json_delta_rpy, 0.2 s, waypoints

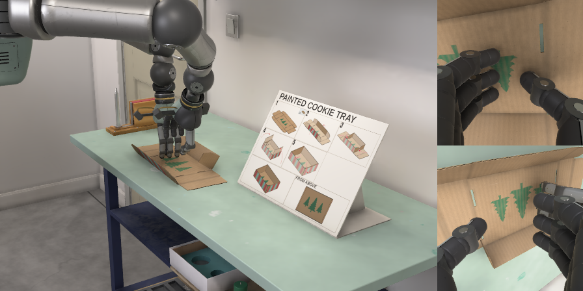R 501 -90 103, -1 53 -85, -1 85 53, 47, tips 0 -34 145, 23 31 147, 0 32 147, -23 32 147. L 531 58 23, -3 -15 -99, 22 96 -15, 20, tips 0 19 145, 23 -19 147, 0 -19 147, -23 -19 147. Base. Camera -144 -1538 628, 44 84 -32, 88 -47 0

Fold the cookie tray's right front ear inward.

{"right": {"position": {"x": -43.5, "y": -13.5, "z": -6.0}, "rotation": {"roll": -3.6, "pitch": 0.3, "yaw": -0.1}, "grip": 0.37, "thumb": {"thumb_x": 0.0, "thumb_y": 0.8, "thumb_z": 0.0}, "index": {"index_x": 0.0, "index_y": -0.3, "index_z": -0.1}, "middle": {"middle_x": 0.0, "middle_y": -0.5, "middle_z": -0.1}, "ring": {"ring_x": 0.0, "ring_y": -0.5, "ring_z": -0.1}}, "left": {"position": {"x": -1.4, "y": -1.6, "z": -13.9}, "rotation": {"roll": -1.1, "pitch": 0.4, "yaw": -0.2}, "grip": 0.24, "thumb": {"thumb_x": 0.0, "thumb_y": 10.3, "thumb_z": 4.1}, "index": {"index_x": 0.0, "index_y": -0.1, "index_z": 0.0}, "middle": {"middle_x": 0.0, "middle_y": -0.1, "middle_z": 0.0}, "ring": {"ring_x": 0.0, "ring_y": -0.1, "ring_z": 0.0}}, "base": {"forward": 0.2, "left": 0.1, "turn_left": 0.0}}
